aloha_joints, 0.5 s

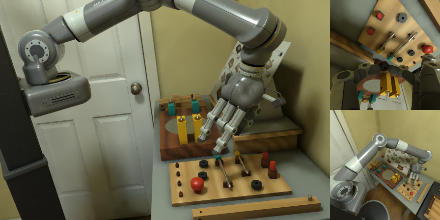R joints 26 66 -56 76 24 98 63, 410 -490 122, -4 25 -97, -100 -2 4, 17, tips 0 -23 157, 30 106 172, 0 17 160, -30 100 175. Torso joints 860. Base. Camera -100 -926 461, 51 78 -36, 81 -58 -11
[0.457, 1.152, -0.980, 1.320, 0.420, 1.705, 1.092, 0.11, 0.000, -0.023, 0.157, 0.030, 0.106, 0.172, 0.000, 0.017, 0.160, -0.030, 0.100, 0.175, 0.860, 0.000, 0.000, 0.000]

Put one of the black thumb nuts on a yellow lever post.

[0.403, 0.874, -0.846, 1.594, 0.328, 1.489, 0.496, 0.01, 0.000, -0.018, 0.155, 0.030, 0.107, 0.171, 0.000, 0.007, 0.155, -0.030, 0.099, 0.175, 0.860, 0.000, 0.000, 0.000]
